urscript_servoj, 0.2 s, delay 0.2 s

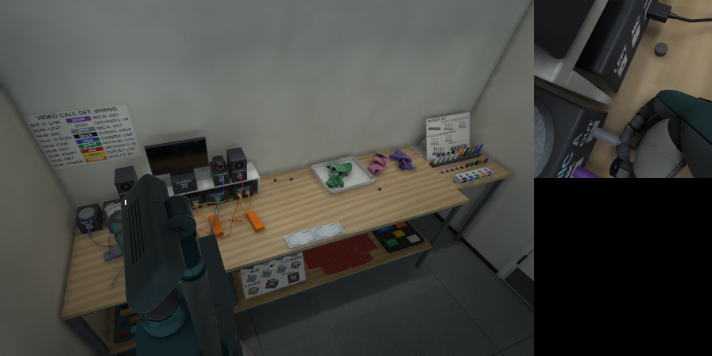R joints 73 80 53 24 125, 296 -707 33, 66 -46 -60, -68 -2 -73, 0, tips 16 40 105, 19 55 107, 7 44 63. Torso joints 744. Base. Camera -76 494 1282, -28 -70 -66, -94 34 3
servoj([1.2749, 1.3946, 0.9290, 0.4114, 2.1781])
rq_move(255)
set_thumb([0.016, 0.040, 0.105])
set_index([0.019, 0.055, 0.107])
set_middle([0.007, 0.044, 0.063])
set_torso([0.744])
set_base([0.000, 0.000, 0.0000])

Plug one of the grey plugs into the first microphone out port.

servoj([1.2790, 1.4259, 0.8576, 0.4478, 2.1729])
set_thumb([0.019, 0.045, 0.102])
set_index([0.019, 0.050, 0.105])
set_base([0.000, 0.000, -0.0003])
